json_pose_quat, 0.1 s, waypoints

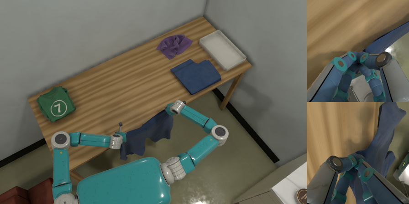R 478 -422 830, 40 9 -91, -78 56 -29, 0, tips 0 -6 124, 1 0 126, 0 7 128, -10 0 126. L 406 -71 832, 47 -22 -86, 22 -91 35, 0, tips 0 6 122, 4 0 125, 0 -6 125, -10 0 119. Base. Camera -195 -81 2351, 45 -15 -88, -33 -95 0
{"right": {"position": [0.478, -0.422, 0.830], "rotation": [0.202, -0.467, 0.859, -0.057], "gripper": 0.000, "thumb": [0.000, -0.006, 0.124], "index": [0.001, 0.000, 0.126], "middle": [0.000, 0.007, 0.128], "ring": [-0.010, 0.000, 0.126]}, "left": {"position": [0.406, -0.071, 0.832], "rotation": [0.149, 0.952, 0.151, 0.221], "gripper": 0.000, "thumb": [0.000, 0.006, 0.122], "index": [0.004, 0.000, 0.125], "middle": [0.000, -0.006, 0.125], "ring": [-0.010, 0.000, 0.119]}, "base": [0.000, 0.000, 0.000]}

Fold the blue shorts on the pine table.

{"right": {"position": [0.508, -0.415, 0.826], "rotation": [0.192, -0.468, 0.861, -0.053], "thumb": [0.000, 0.029, 0.091], "index": [-0.048, 0.000, 0.068], "middle": [0.000, -0.048, 0.067], "ring": [0.037, 0.000, 0.071]}, "left": {"position": [0.436, -0.064, 0.828], "rotation": [0.159, 0.956, 0.152, 0.195], "thumb": [0.000, -0.025, 0.094], "index": [-0.040, 0.000, 0.071], "middle": [0.000, 0.038, 0.071], "ring": [0.025, 0.000, 0.085]}, "base": [0.000, 0.000, -0.001]}
